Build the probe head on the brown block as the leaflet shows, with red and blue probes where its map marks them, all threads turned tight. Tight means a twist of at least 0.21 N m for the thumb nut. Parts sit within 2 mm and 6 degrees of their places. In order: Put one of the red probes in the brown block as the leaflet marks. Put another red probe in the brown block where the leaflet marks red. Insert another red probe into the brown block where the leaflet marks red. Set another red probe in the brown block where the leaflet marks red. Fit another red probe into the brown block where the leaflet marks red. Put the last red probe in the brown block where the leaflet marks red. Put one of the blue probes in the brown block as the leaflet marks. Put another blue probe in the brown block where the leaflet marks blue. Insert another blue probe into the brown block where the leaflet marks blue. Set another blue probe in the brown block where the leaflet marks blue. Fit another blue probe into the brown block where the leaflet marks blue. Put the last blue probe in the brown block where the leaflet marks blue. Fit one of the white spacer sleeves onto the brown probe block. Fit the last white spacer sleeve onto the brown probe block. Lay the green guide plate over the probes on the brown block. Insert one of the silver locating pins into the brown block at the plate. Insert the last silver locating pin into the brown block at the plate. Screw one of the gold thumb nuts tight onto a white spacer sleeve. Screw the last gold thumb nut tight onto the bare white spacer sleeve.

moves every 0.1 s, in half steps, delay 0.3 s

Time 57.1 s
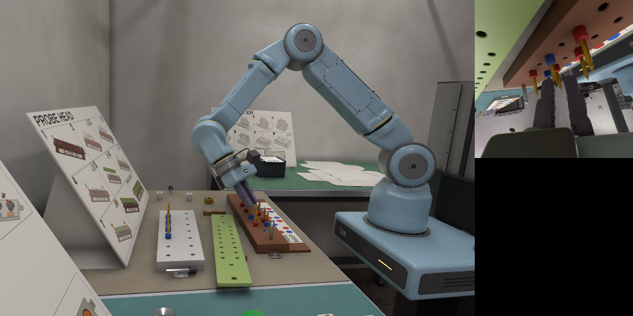C510 R513563437556579474552491585013e539464468

R447478454511500525500
R434484445513500529500
R422486434515500531500
R414490428515500531500
R412498424514500532500
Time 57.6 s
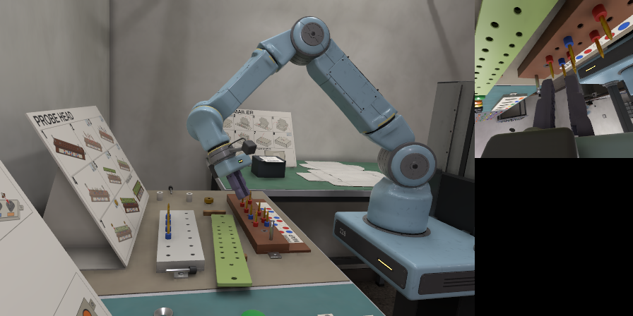C510 R506556431547586478553493585013e542461462

R413504429514500532500
R419510434514500532500
R430518444513500529500
R444526454513500527500
R459532468509500521500
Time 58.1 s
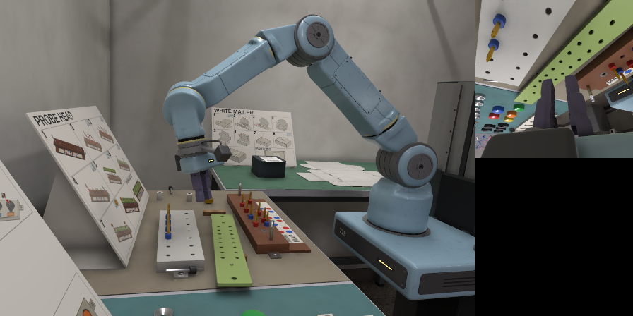C510 R484554412520598491554497584013e539465445

R478538486503500512500
R493544500
R500540503
R502530501
R502516501
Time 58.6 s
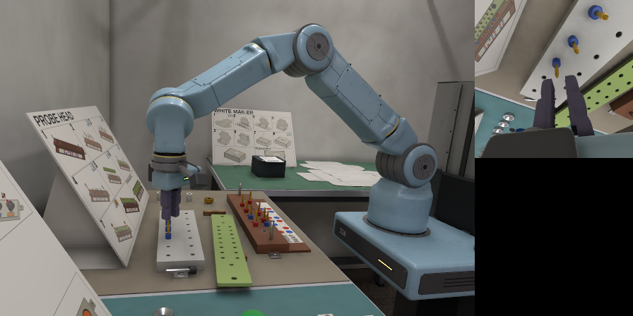C510 R470561401500600500554500584013e535473433

hold
hold
hold
R500500500500500500487
hold
